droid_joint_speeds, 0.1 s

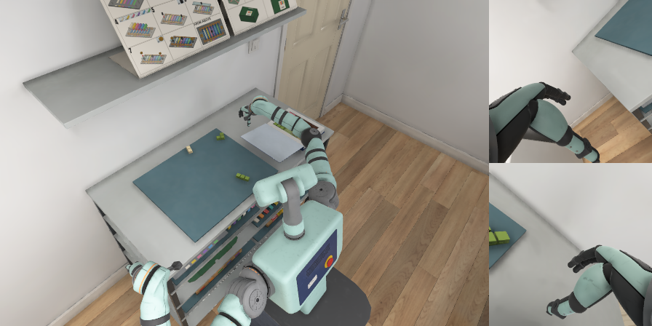R joints 91 71 -62 60 90 -69 48, 728 -450 80, 9 -4 -100, 96 -26 10, 63, tips 13 1 104, 17 77 105, 3 77 105. L joints -28 84 89 128 138 -117 74, 338 419 197, 0 0 -100, -100 -10 0, 81, tips 13 10 103, 18 -89 104, 3 -90 105. Torso joints 135. Base. Camera -111 500 1134, 44 -51 -74, -73 -68 3

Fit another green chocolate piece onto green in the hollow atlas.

[0.38, -0.70, -0.20, -0.48, -0.23, -0.59, 0.96, 0.23, 0.000, 0.000, 0.000, 0.000, 0.000, 0.000, 0.000, 0.000, 0.000, 0.00, 0.00, 0.00, 0.00, 0.00, 0.00, 0.00, 0.00, 0.000, 0.000, 0.000, 0.000, 0.000, 0.000, 0.000, 0.000, 0.000, 0.000, 0.000, 0.000, 0.00]
